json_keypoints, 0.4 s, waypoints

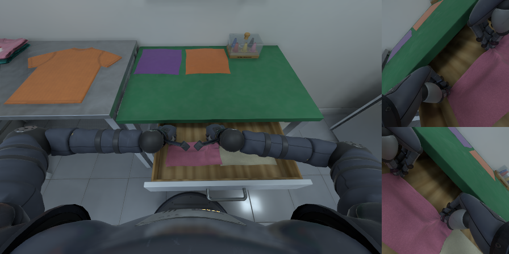R 417 -90 675, -2 0 -100, 97 23 -2, 0, tips 16 46 123, 22 54 127, 3 47 125, -13 49 122, -28 51 110. L 414 85 675, -2 0 -100, -98 21 2, 0, tips 14 -43 124, 22 -52 126, 2 -49 125, -13 -50 122, -28 -51 110. Base. Head 0 57. Camera 120 0 1264, 54 0 -84, 0 -100 0
{"right": {"points": [419.2, -89.0, 794.8, 407.1, -91.9, 675.0, 426.6, -87.3, 674.6], "thumb": [15.6, 45.7, 123.0], "index": [22.2, 54.2, 126.7], "middle": [2.7, 47.4, 124.7], "ring": [-12.5, 49.3, 121.6], "little": [-28.1, 51.3, 109.7]}, "left": {"points": [416.0, 84.2, 794.8, 403.9, 86.7, 675.1, 423.4, 82.6, 674.7], "thumb": [14.4, -43.3, 123.9], "index": [22.0, -52.2, 126.2], "middle": [2.3, -49.3, 125.2], "ring": [-12.9, -49.6, 121.8], "little": [-28.2, -51.2, 109.5]}, "base": [0.0, 0.0, 0.000], "head": [-0.002, 1.002]}

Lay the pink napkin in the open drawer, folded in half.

{"right": {"points": [419.1, -89.2, 794.7, 392.3, -95.6, 675.3, 441.3, -84.0, 674.3], "thumb": [15.3, 24.1, 123.8], "index": [20.7, 68.7, 124.7], "middle": [4.6, 68.7, 124.8], "ring": [-12.1, 68.7, 121.6], "little": [-27.9, 70.8, 109.4]}, "left": {"points": [415.9, 84.4, 795.1, 388.6, 90.1, 675.6, 438.7, 79.6, 674.6], "thumb": [15.2, -23.8, 123.9], "index": [21.2, -69.0, 124.8], "middle": [4.6, -68.6, 124.9], "ring": [-12.9, -67.6, 121.8], "little": [-27.8, -70.7, 109.2]}}
